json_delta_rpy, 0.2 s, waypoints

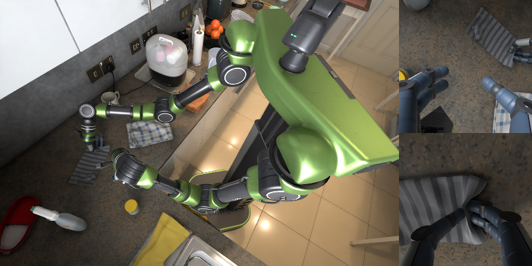R 722 -233 927, 2 3 -100, -38 -93 -3, 4, tips 0 -8 145, 12 11 147, -12 16 146. L 593 -20 1082, 40 -14 -91, 13 -97 21, 50, tips 0 34 145, 12 -33 146, -12 -33 147. Base. Camera 381 357 1903, -18 -51 -84, -97 21 9

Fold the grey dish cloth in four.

{"right": {"position": {"x": 0.0, "y": 1.6, "z": -5.0}, "rotation": {"roll": 0.0, "pitch": 0.3, "yaw": 0.0}, "grip": 0.00, "thumb": {"thumb_x": 0.0, "thumb_y": 5.0, "thumb_z": 0.0}, "index": {"index_x": 0.0, "index_y": -5.0, "index_z": 0.0}, "middle": {"middle_x": 0.0, "middle_y": -4.0, "middle_z": 0.0}}, "left": {"position": {"x": 0.2, "y": -0.4, "z": 0.1}, "thumb": {"thumb_x": 0.0, "thumb_y": 0.1, "thumb_z": 0.0}, "index": {"index_x": 0.0, "index_y": -0.1, "index_z": -0.1}, "middle": {"middle_x": 0.0, "middle_y": -0.4, "middle_z": -0.1}}, "base": {"forward": -0.1, "left": -0.1, "turn_left": 0.0}}
